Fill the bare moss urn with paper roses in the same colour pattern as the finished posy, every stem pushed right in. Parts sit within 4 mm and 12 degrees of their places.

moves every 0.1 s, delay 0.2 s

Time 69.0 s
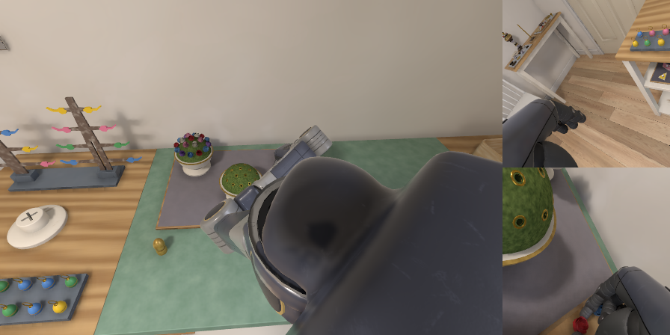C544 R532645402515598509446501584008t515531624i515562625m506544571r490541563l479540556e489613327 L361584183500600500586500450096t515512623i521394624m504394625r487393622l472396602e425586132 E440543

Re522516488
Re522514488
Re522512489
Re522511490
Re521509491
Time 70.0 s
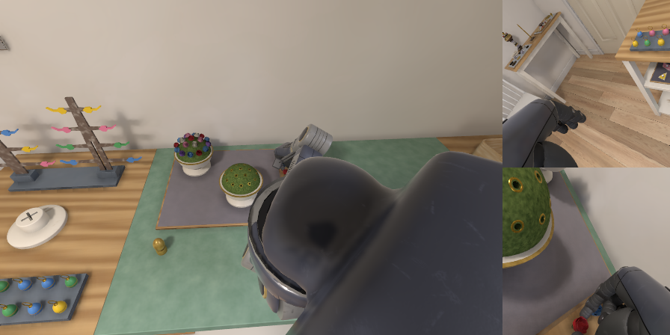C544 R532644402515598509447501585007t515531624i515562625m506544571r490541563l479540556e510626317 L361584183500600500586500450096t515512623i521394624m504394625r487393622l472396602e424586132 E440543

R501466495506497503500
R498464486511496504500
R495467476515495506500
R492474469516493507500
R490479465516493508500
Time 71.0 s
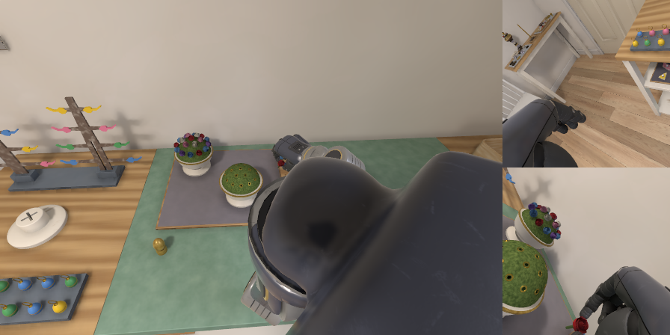C543 R523616380493586551438456565007t515531624i515562625m506544571r490541563l479540556e511633299 L361584183500600500586500450096t515512623i521394624m504394625r487393622l472396602e424586133 E440543

R480502464517493507500
R477510473516493508500
R475519485515494508500
R481522499511496506500
R489518508507498504500
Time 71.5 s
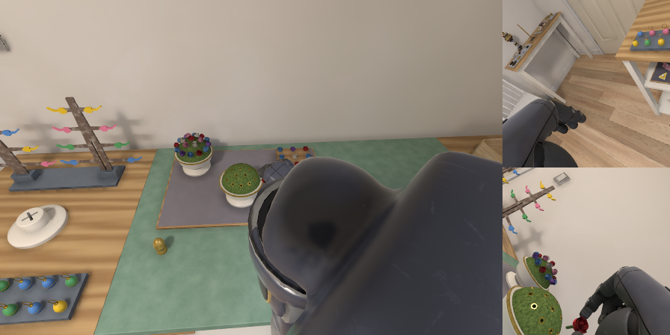C543 R511617364475564572438432539007t515531624i515562625m506544571r490541563l479540556e519630256 L361584184500600500586500450096t515512623i521394624m504394625r487393622l472396602e424586133 E440543

R495510508
hold
hold
R501500500
hold
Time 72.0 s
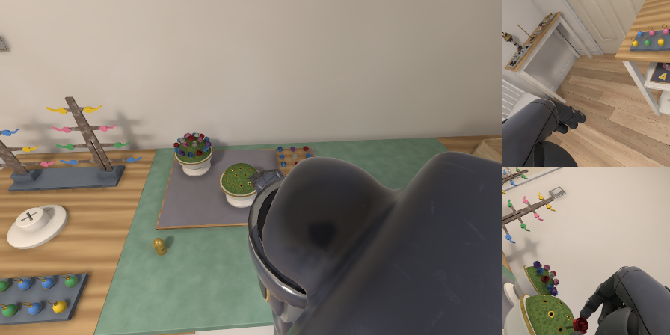C543 R506622366470556577441426531007t515531624i515562625m506544571r490541563l479540556e521627248 L361584183500600500586500450096t515512623i521394624m504394625r487393622l472396602e424586133 E440543

R501503502
R500504504501499500500
R499504505
R499504504500500500500
R499504504
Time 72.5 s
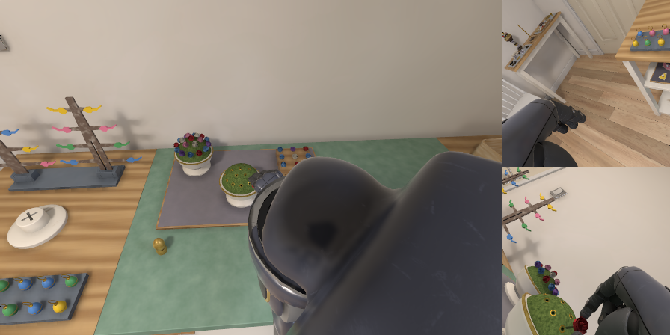C543 R505623367469556577440426530007t515531624i515562625m506544571r490541563l479540556e521628249 L361584184500600500586500450096t515512623i521394624m504394625r487393622l472396602e424586133 E440543

R498505505
R496506507
R496507508
R497506508
R498505506
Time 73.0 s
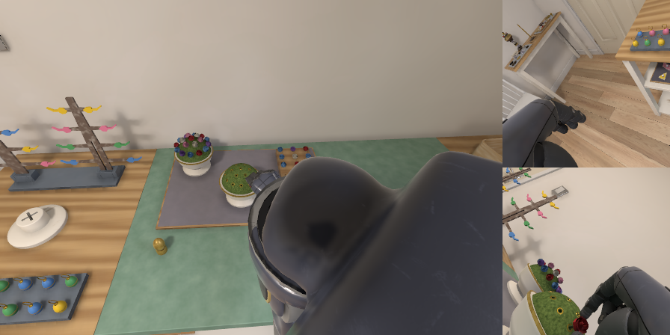C543 R503626370470556577440426530007t515531624i515562625m506544571r490541563l479540556e521628251 L361584184500600500586500450096t515512623i521394624m504394625r487393622l472396602e424586133 E440543

R499503503
hold
hold
Ri500499500
Rt500501500
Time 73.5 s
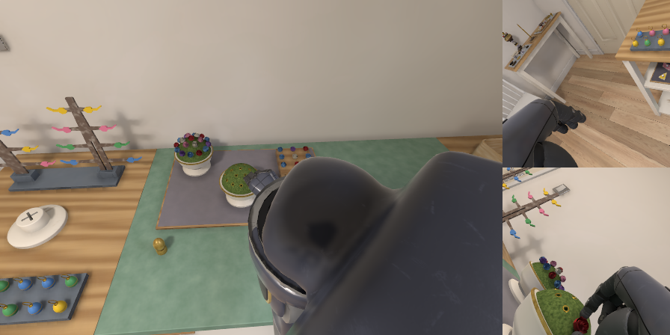C543 R502628372470556577440426530007t515531624i515562625m506544571r490541563l479540556e521629253 L361584184500600500586500450096t515512623i521394624m504394625r487393622l472396602e424586133 E440543

Rt500499500i500501500
Rt500498500i500502500
Rt500496500i500504500
hold
Rm500500501r500500501l500500501
Rt500498500i500502500m500500502r500500502l500500502
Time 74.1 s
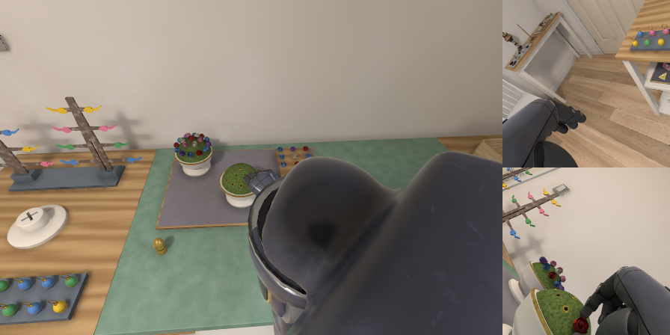C543 R502628372470556577440426530009t515530624i516563625m506544571r490541563l479540556e521629253 L361584184500600500586500450096t515512623i521394624m504394625r487393622l472396602e424586133 E440543

R502499500
R503497497i499502500m500500502r500500502
R505494494m500500502l500499501
R508490489499500499500r500499501
R511487487497501498500t500498500i500502500
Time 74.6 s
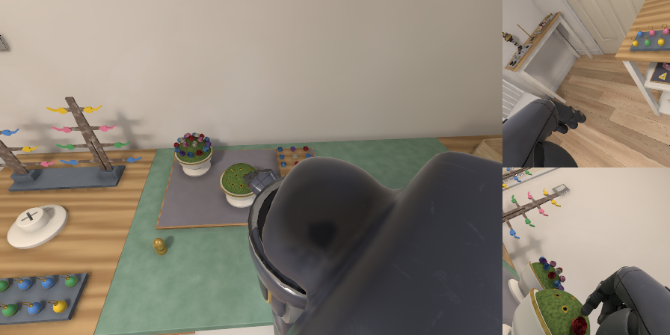C543 R502628372470556577440426530014t515526624i516567625m506543573r490541565l479540558e521629253 L361584183500600500586500450096t515512623i521394624m504394625r487393622l472396602e424586133 E440543

R516486489494501495500
R521487494490502491500
R525492502487503489500
R527498510486504489500
R526503515486504489500
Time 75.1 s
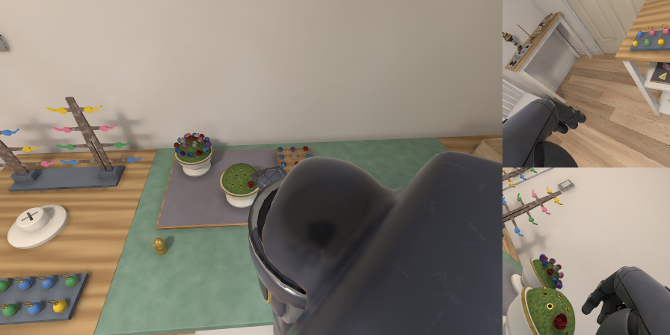C543 R508622366474563574436432536017t515524624i515570625m506543574r490540566l478539559e521629253 L361584184500600500586500450096t515512623i521394624m504394625r487393622l472396602e424586133 E440543

R524506516487503489500
R522509517487503489500
R520512517486503488500
R519514517486503488500
R517516516487504488500
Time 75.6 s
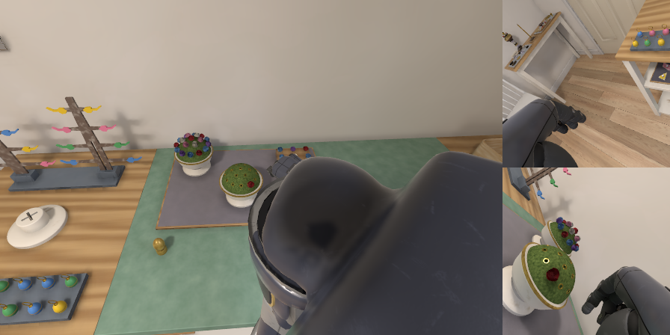C543 R523624372495584555427460555018t515524624i515570625m506543574r490540566l478539559e513635282 L361584183500600500586500450096t515512623i521394624m504394625r487393622l472396602e424586133 E440543

R514520514487504488500
R511522512487503488500
R507521508490502491500
R503519504494502494500
R501511501497501497500
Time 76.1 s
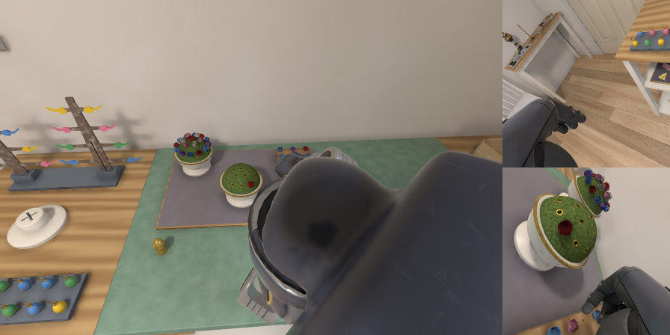C543 R532634379518593531426492566018t515524624i515570625m506543574r490540566l478539559e509632300 L361584183500600500586500450096t515512623i521394624m504394625r487393622l472396602e424586133 E440543

R501504500
R501500500
hold
R501500500
R501506499
R501512499
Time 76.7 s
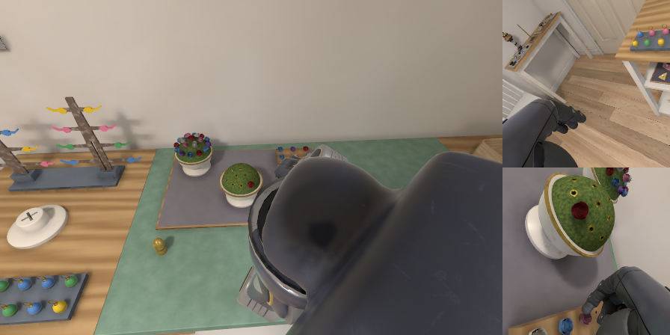C543 R533639380523594525426500568018t515524624i515570625m506543574r490540566l478539559e509632300 L361584183500600500586500450096t515512623i521394624m504394625r487393622l472396602e425586133 E440543

R501514500
R501512500
R501508499
hold
hold
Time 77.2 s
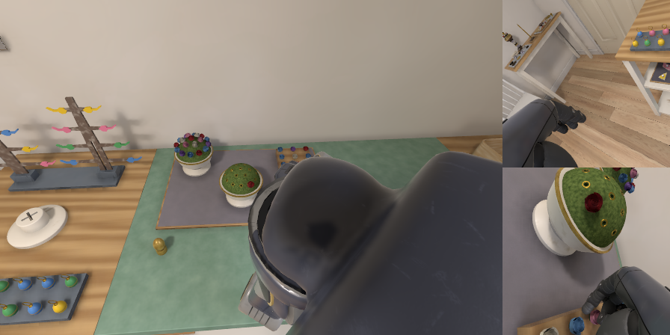C543 R533645380523594525426500567018t515524624i515570625m506543574r490540566l478539559e509633296 L361584183500600500586500450096t515512623i521394624m504394625r487393622l472396602e424586133 E440543

Rt500503500i500498500
Rt500504500i500496500
hold
Rt500504500i500496500
Ri500496500
Rt500503500i500496500
Rt500503500i500496500
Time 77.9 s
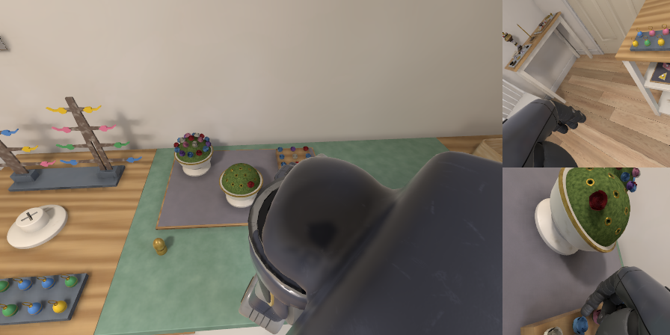C543 R533645380523594525426500568012t515528624i515566625m506543574r490540566l478539559e510633295 L361584183500600500586500450096t515512623i521394624m504394625r487393622l472396602e424586133 E440543

Rt500502500i500498500m500500499r500500499
R501499500m500500498r500501498l501500499
R501496500t500503499i500497499m500500497l501501498
R501491500r500501498
R501486500m500500498
R501481500l500500499
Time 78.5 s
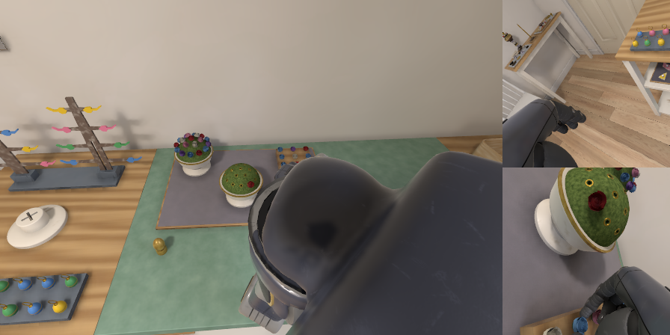C543 R533645380523594525426500568008t515530624i515563626m506544573r490540565l479539559e510633296 L361584183500600500586500450096t515512623i521394624m504394625r487393622l472396602e425586133 E440543

R501477500502499502500r500500499
R501474499504498505500
R501475497507496510500
R500478495509494513500
R498481493510494514500
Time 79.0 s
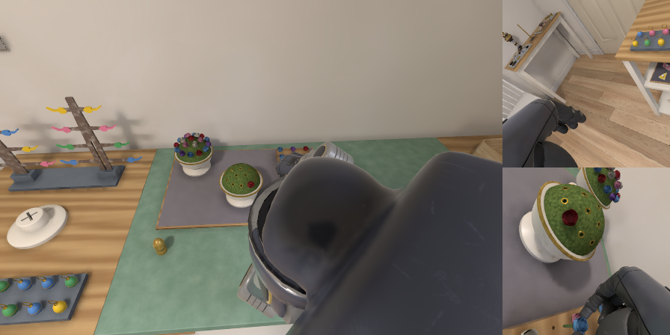C543 R533635380521594528426497567007t515531624i515562625m506544571r490541563l479540557e509631303 L361584183500600500586500450096t515512623i521394624m504394625r487393622l472396602e425586133 E440543

R496482491510494514500
R494484490510494514500
R491487490510493514500
R489490490511493515500
R487492491511494515500
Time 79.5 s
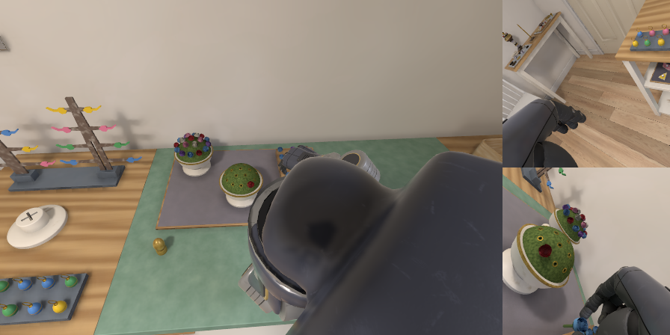C543 R529623377492588546424465554007t515531624i515562625m506544571r490541563l479540557e510631304 L361584183500600500586500450096t515512623i521394624m504394625r487393622l472396602e424586133 E440543

R485496493510494514500
R483500494510493514500
R483504497511493515500
R484508500510494515500
R487511503508496511500
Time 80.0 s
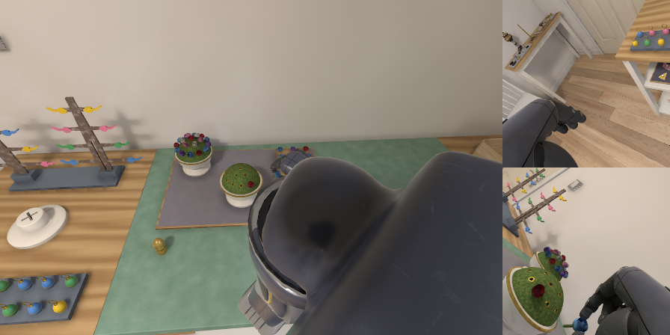C543 R520619373464572560431437535007t515531624i515562625m506544571r490541563l479540557e510634292 L361584183500600500586500450096t515512623i521394624m504394625r487393622l472396602e424586133 E440543

R489511505506497507500
R494507503503498504500
R499503501
hold
R501500500
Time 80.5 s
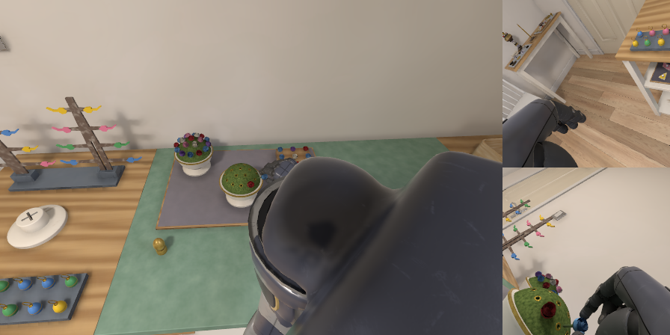C543 R513623374448556565442422521007t515531624i515562625m506544571r490541563l479540557e512635282 L361584183500600500586500450096t515512623i521394624m504394625r487393622l472396602e424586133 E440543

hold
R499501501
R498502502
R496504502
R495506503
R493507504
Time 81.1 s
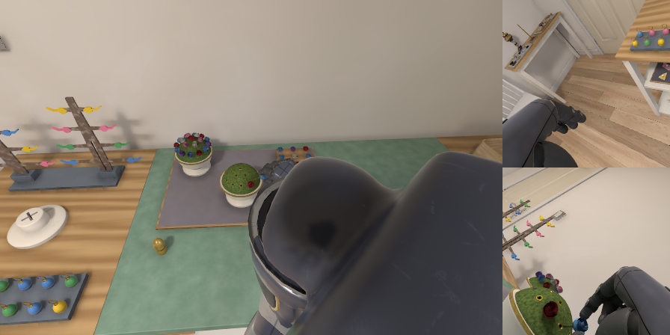C543 R512624375448556565442422521007t515531624i515562625m506544571r490541563l479540557e512635281 L361584183500600500586500450096t515512623i521394624m504394625r487393622l472396602e424586133 E440543

R493507504
R494506503
R495505502
hold
hold
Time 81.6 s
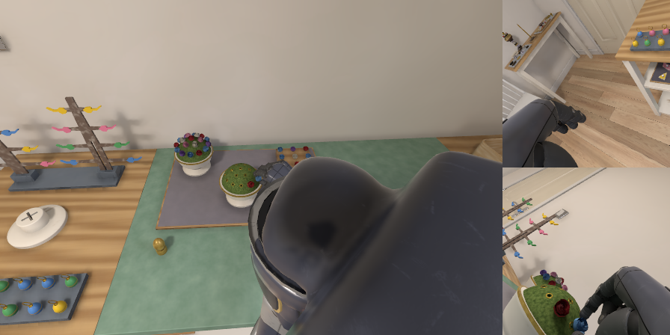C543 R508627377448556565442422521007t515531624i515562625m506544571r490541563l479540557e514635278 L361584183500600500586500450096t515512623i521394624m504394625r487393622l472396602e424586133 E440543

R501500501
hold
R501500500
Rt500501500i500499500
Rt500499500i500501500
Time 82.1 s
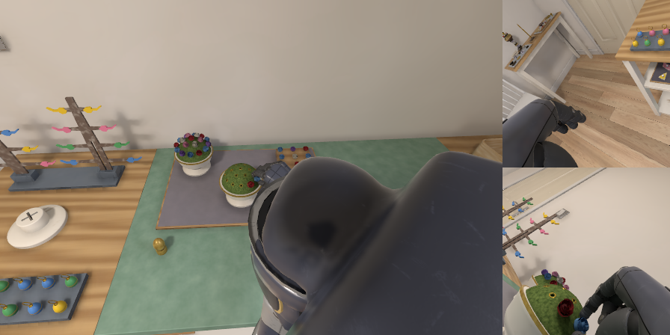C543 R507628377448556565442422521007t515531624i515562625m506544571r490541563l479540557e514635278 L361584183500600500586500450096t515512623i521394624m504394625r487393622l472396602e424586133 E440543

Rt500498500i500502500
Rt500496500i500504500
hold
Ri500503500m500500501r500500501l500500501
Rt500498500i499502500m500500502r500500502l500500502
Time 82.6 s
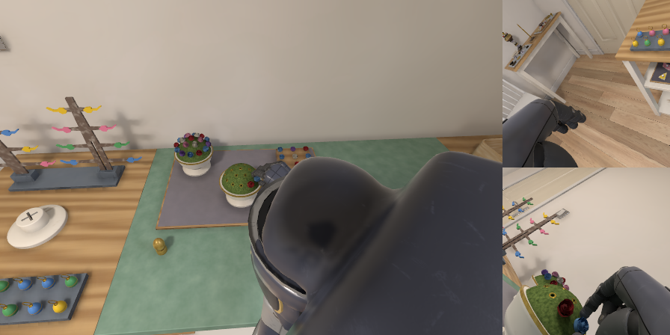C543 R507628377448556565442422521009t515530624i515563625m506544571r490541563l479540557e514635278 L361584183500600500586500450096t515512623i521394624m504394625r487393622l472396602e424586133 E440543

R502499500
R504497499i499502500m500500502r500500502
R508494497i500501500m500500502l500500501
R513489494499500499500r500499501
R518485493497501497500t500498500i500502500l500499501
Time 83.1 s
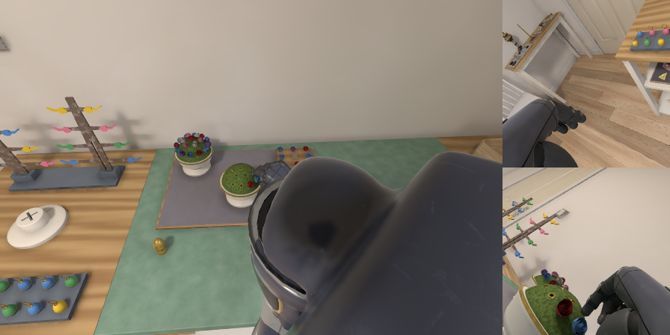C543 R508628377448556565442422521014t515526624i515567625m507544572r490541564l479540558e514635278 L361584183500600500586500450096t515512623i521394624m504394625r487393622l472396602e424586133 E440543

R523484495493502493500
R527484499489502489500
R530488506487503487500
R530493512487504487500e505487554
R530498516487504487500e515488541
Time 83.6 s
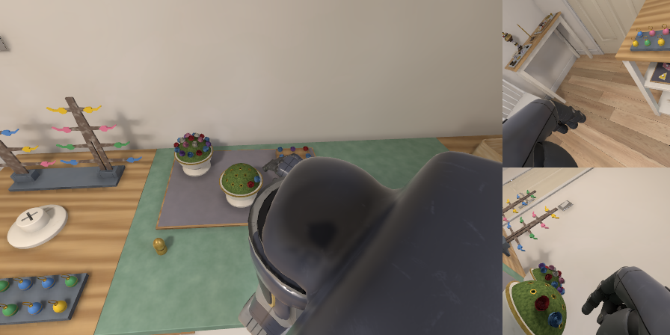C543 R518620374456567560435430529017t515525624i515570625m507544574r490540566l478539560e510634293 L361584183500600500586500450096t515512623i521394624m504394625r487393622l472396602e424586133 E440543

R529503518487503487500e522489531
R526508520487503486500e520489526
R524511520487504486500
R521515520487504486500
R518519519487503486500
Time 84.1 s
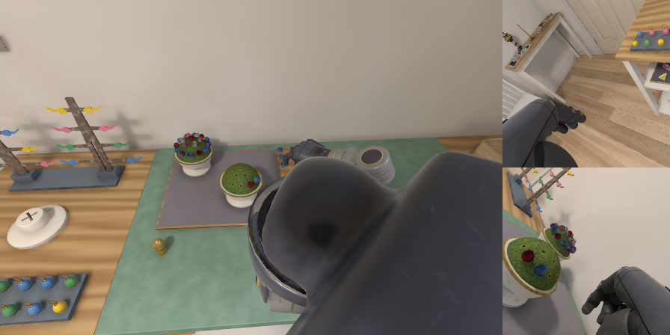C543 R534621382478588543423458548017t515524624i515570625m507544574r490540566l478539560e517628314 L361584183500600500586500450096t515512623i521394624m504394625r487393622l472396602e424586133 E440543

R515524517487503487500
R511527514488504487500
R506525509491503489500
R502521504494502493500
R500513500497501496500
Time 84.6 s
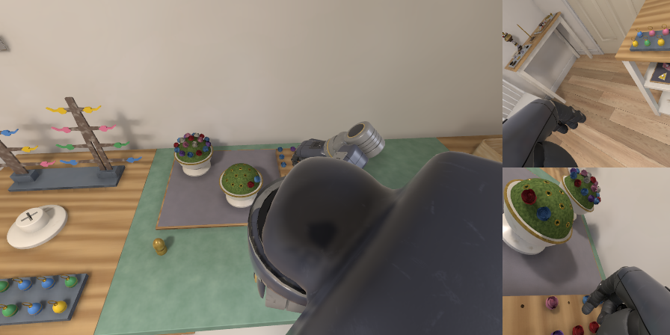C544 R544632390501598522420488559017t515524624i515570625m507544574r490540566l478539560e521623322 L361584183500600500586500450096t515512623i521394624m504394625r487393622l472396602e424586132 E440543

R500504499
hold
hold
R501506500
R501512500500500501500
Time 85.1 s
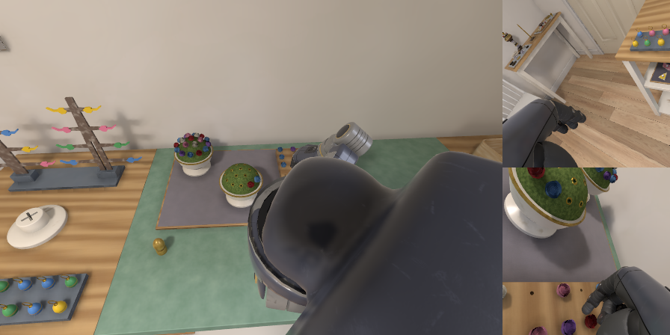C543 R545639392511598514421500561017t515524624i515570625m507544574r490540566l478539560e521624320 L361584183500600500586500450096t515512623i521394624m504394625r487393622l472396602e424586133 E440543

R501514500
R500512500
R500506500
hold
R501500499
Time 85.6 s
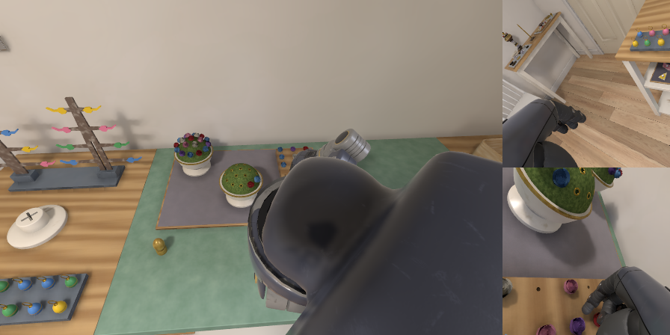C544 R545645392510599514421500561017t515524624i515570625m507544574r490540566l478539560e521625318 L361584183500600500586500450096t515512623i521394624m504394625r487393622l472396602e424586132 E440543

Rt500504500i500496500
hold
Ri500496500
Rt500503500i500496500
Ri500496500
Rt500502500i500496500
Rt500503500
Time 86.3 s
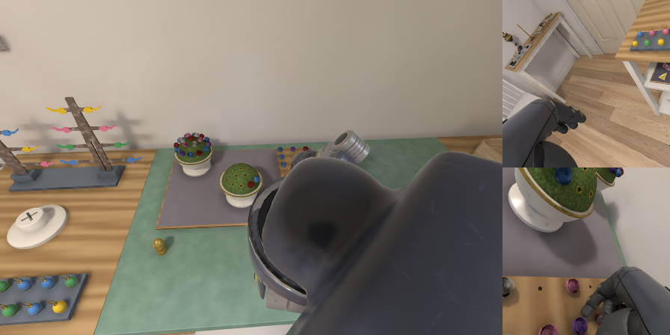C544 R545645392510599514421500561011t515528624i515566625m507544574r490540566l478539560e520625318 L361584183500600500586500450096t515512623i521394624m504394625r487393622l472396602e424586133 E440543

Rt500501500
R501497500i500498499m500500498r500501499l501501499
R501493500t501502500i501496499m500500497r500501498l501501498
R501488499
R501483499i500498500m500500498r500500498l500500498
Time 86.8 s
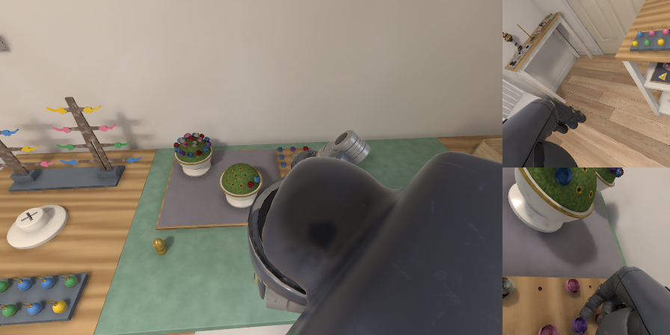C543 R545645392510599514421500561009t515530624i515563625m507544574r490540565l478539559e521625318 L361584183500600500586500450096t515512623i521394624m504394625r487393622l472396602e424586133 E440543

R501477500500500502500t500503499
R501473500500500505500
R500471499500500509500t500503499i501497499
R498472497499500514500
R495474496499500517500
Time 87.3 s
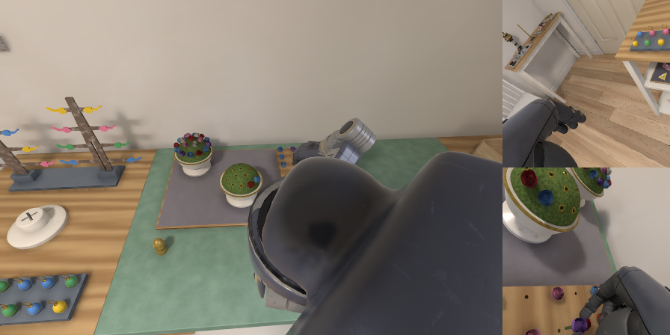C543 R545636392508599514421498561008t515530624i515562625m507544571r490540563l479540557e522622323 L361584183500600500586500450096t515512623i521394624m504394625r487393622l472396602e424586133 E440543

R491477496499500518500e510494506
R487480495499500518500e515502495
R483484493499500518500e511505491
R480489493499500518500e503507490
R478493493499500518500e499509488
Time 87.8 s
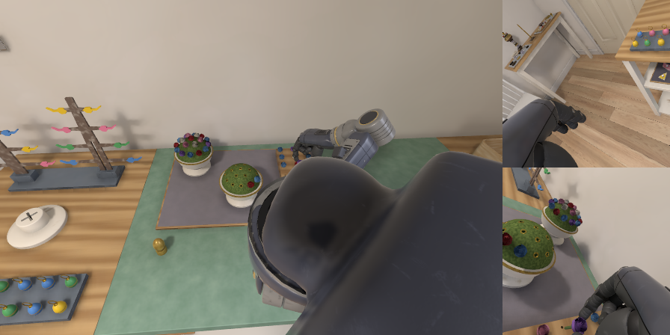C544 R539621390478597513425475561007t515530624i516561625m507544571r490540563l479540557e527619327 L361584183500600500586500450096t515512623i521394624m504394625r487393622l472396602e424586132 E440543

R477497493499500518500e496511485
R477502494499500518500e495512482
R477506495499499518500e492512481
R478510495499500518500
R480512497499500516500
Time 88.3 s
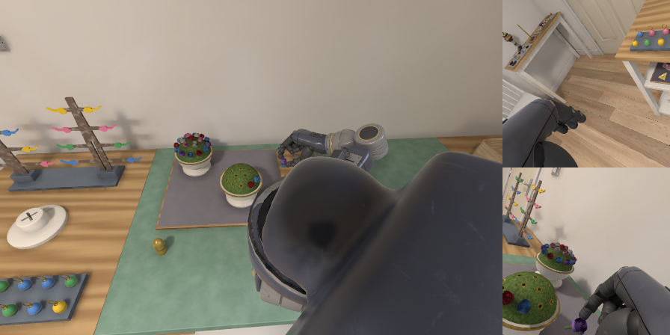C544 R526618387448584511437453562007t515530624i516561625m507544571r490540563l479540557e526624320 L361584183500600500586500450096t515512623i521394624m504394625r487393622l472396602e424586133 E440543

R484513498500500511500
R490509499500500506500
R496504499
hold
hold
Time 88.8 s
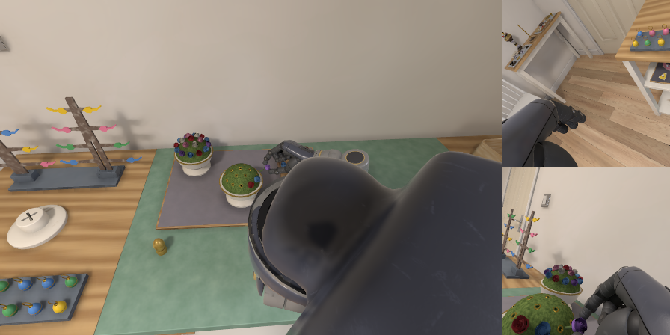C544 R515623385429570510450440562007t515530624i516561625m507544571r490540563l479540557e521628312 L361584183500600500586500450096t515512623i521394624m504394625r487393622l472396602e425586133 E440543

R500502499
R498503499
R496505499
R494506499
R492507499
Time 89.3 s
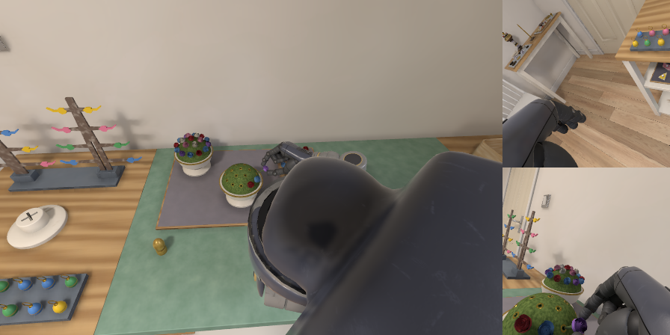C543 R514624385429569510450440562007t515530624i516561625m507544571r490540563l479540557e520629311 L361584183500600500586500450096t515512623i521394624m504394625r487393622l472396602e424586133 E440543

R491507499
R492506499
R494504499
hold
Rt501503500i499498500
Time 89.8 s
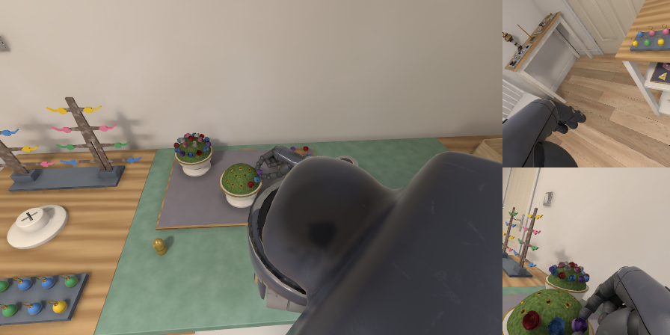C543 R510628385429569510450440562007t515531624i516561625m507544571r490540563l479540557e519630308 L361584183500600500586500450096t515512623i521394624m504394625r487393622l472396602e425586133 E440543

R501500500
hold
Rt500502500i500498500
Rt500500499i500499500
Rt500499500i500501500
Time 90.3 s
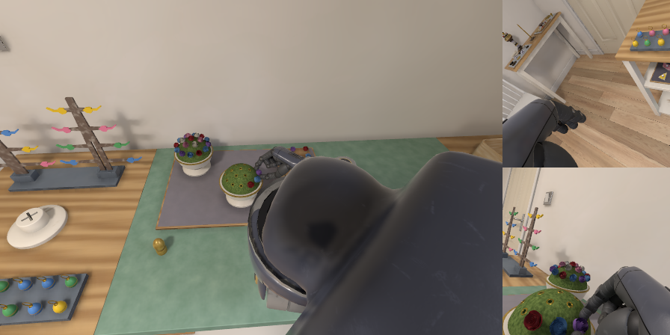C543 R509628385429569510450440562006t516531624i515561626m507544571r490540563l479540557e518630307 L361584183500600500586500450096t515512623i521394624m504394625r487393622l472396602e424586133 E440543

Rt500497500i500502500
Rt500496500i500504499
hold
Rt500499500i500504500m500500501r500500501l500500501
Rm500500502r500500502l500500502
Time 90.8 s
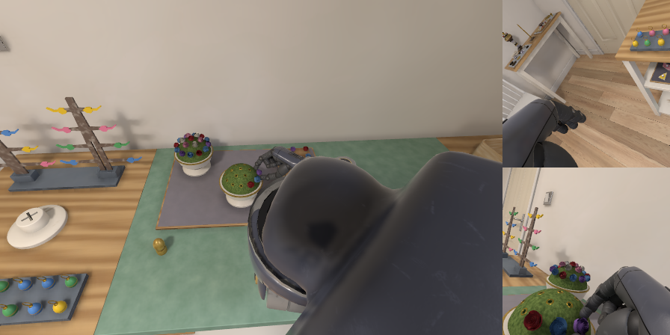C543 R509628385429569510450440562010t516529624i515563626m507544571r490540563l479540557e518630307 L361584183500600500586500450096t515512623i521394624m504394625r487393622l472396602e425586133 E440543

R502499500t499500500
R505497500m500500502r500500502
R509494500t500499500l500500501
R514489500500500498500
R518485502501500496500t500497500i499502500m499500501
R521484507501499490500
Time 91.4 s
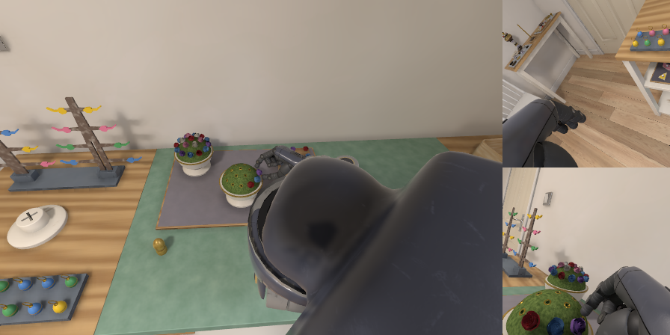C543 R511627385429569510450440562013t515527624i516567626m507544573r490540565l478540559e519630309 L361584183500600500586500450096t515512623i521394624m504394625r487393622l472396602e425586133 E440543

R522485512501498485500
R520490518502498482500i500501500
R517496522502499482500
R515500525502499482500
R512504526502498482500
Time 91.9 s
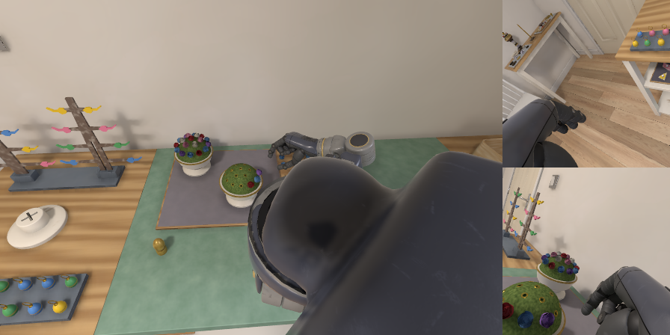C543 R522620390444583510437451560017t515524624i515569626m506544574r490540566l478540559e525624320 L361584183500600500586500450096t515512623i521394624m504394625r487393622l472396602e424586133 E440543

R509508525502498482500
R508512525502499482500
R506516523502499482500
R504518521503499482500
R502522517503499482500
